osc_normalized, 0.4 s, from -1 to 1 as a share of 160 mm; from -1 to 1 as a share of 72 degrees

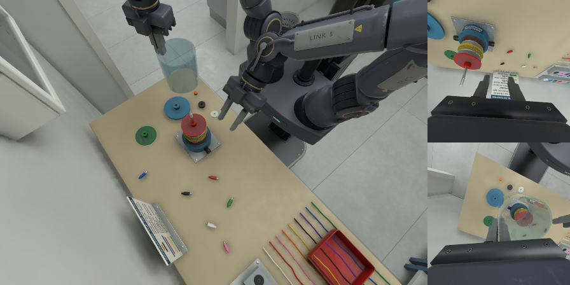R 458 -230 332, 0 0 -100, -48 88 0, 4. L 415 22 215, 64 6 -77, -9 100 0, 41. Base. Camera 620 238 746, -22 -33 -92, -79 62 -3

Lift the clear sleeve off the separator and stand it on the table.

[-0.199, -0.445, -0.348, 0.000, 0.000, 0.000, 1.00, 0.103, -0.490, -0.049, 0.001, 0.000, -0.120, 0.26, 0.000, 0.000, 0.000]
